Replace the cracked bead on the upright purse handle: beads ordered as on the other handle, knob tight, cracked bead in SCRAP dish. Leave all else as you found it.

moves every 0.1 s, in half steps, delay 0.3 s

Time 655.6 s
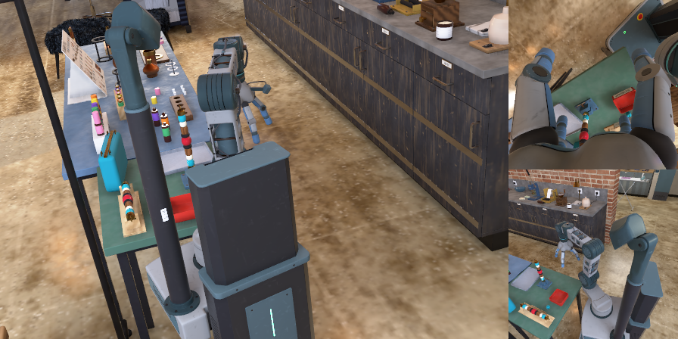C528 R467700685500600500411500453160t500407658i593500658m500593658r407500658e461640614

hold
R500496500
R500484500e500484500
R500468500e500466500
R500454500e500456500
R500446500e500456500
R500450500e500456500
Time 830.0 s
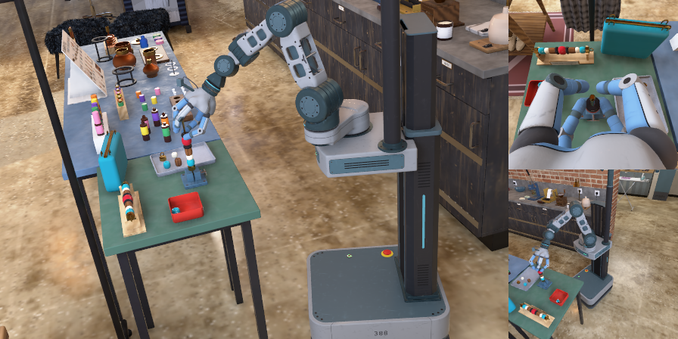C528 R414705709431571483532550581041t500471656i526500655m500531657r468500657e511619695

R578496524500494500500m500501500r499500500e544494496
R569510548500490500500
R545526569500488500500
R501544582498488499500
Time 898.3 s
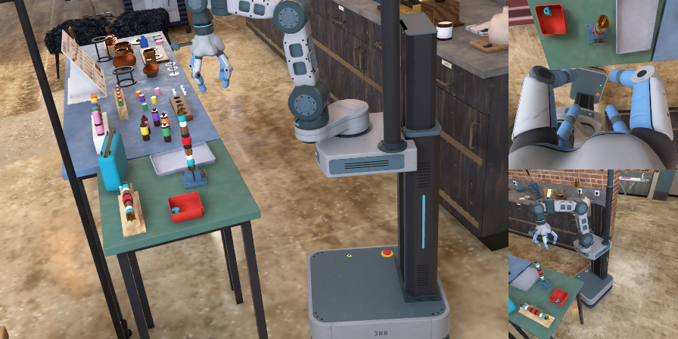C528 R447667711500600500556500583080t500451658i549500657m500549657r451500657e515616690

hold
hold
hold
hold
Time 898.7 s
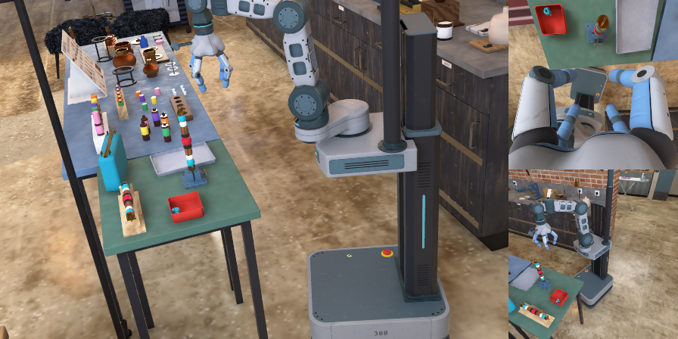C528 R447667711500600500556500583080t500451658i549500657m500549657r451500657e515616690

hold
hold
hold
hold
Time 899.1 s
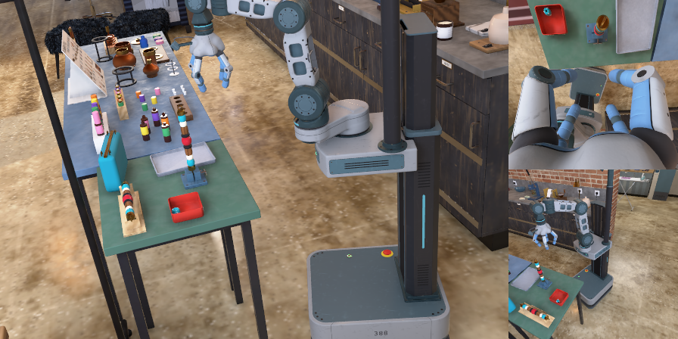C528 R447667711500600500556500583080t500451658i549500657m500549657r451500657e515616690

done
